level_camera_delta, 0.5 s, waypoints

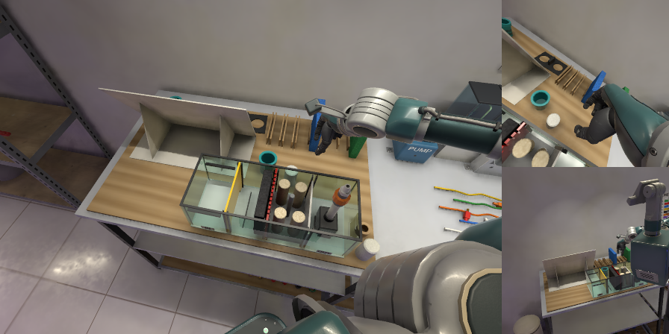R 178 502 435, -18 98 -3, 10 5 99, 23, tips 15 20 124, 15 73 126, 6 43 74, -10 40 66, -21 39 60. Base. Head -28 54. Camera 705, 0 81 58, 100 0 0

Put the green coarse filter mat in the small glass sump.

R559496541502568499499t500500500i500500500m500500500r500500500l500500500 B500500500
